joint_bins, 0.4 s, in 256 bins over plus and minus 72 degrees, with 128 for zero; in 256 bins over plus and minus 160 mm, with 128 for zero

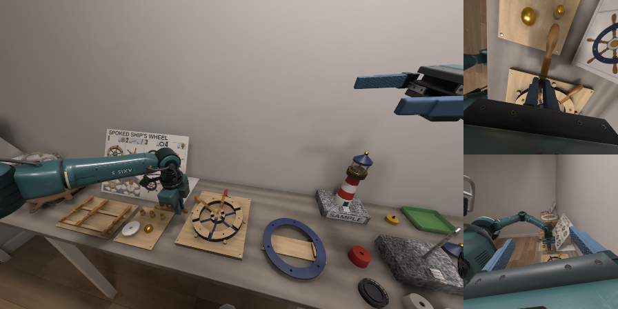R joints 48 46 14 108 -54 86 -26, 373 -246 486, 19 98 -7, 97 -18 13, 110. L joints 91 37 -103 91 -90 78 132, 500 176 76, 0 0 -100, 98 -20 0, 10. Torso joints 381. Base. Camera 119 -2 525, 86 -2 -51, -2 -100 0

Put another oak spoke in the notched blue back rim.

128 128 128 128 128 128 128 255 126 114 129 123 127 128 166 0 128 128 128 128
